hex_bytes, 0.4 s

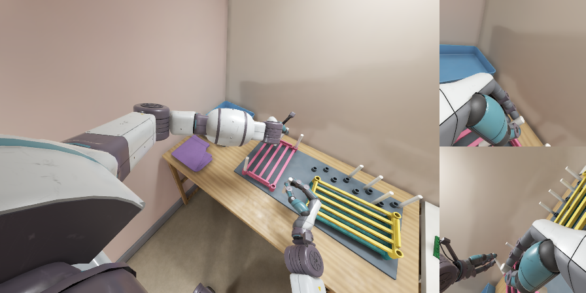R 287 593 318, -34 3 94, 94 1 34, 8, tips 21 43 153, 30 71 155, 5 72 154. L 336 591 629, 76 62 21, 38 -16 -91, 8, tips 21 -44 153, 29 -72 155, 6 -72 155. Base. Camera 760, 0 75 66, 100 0 0

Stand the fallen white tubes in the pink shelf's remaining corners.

80283F97B800800800FFF8008008008008008008008008008F362D7976C2B03957FFF800800800800800800800800800800800800
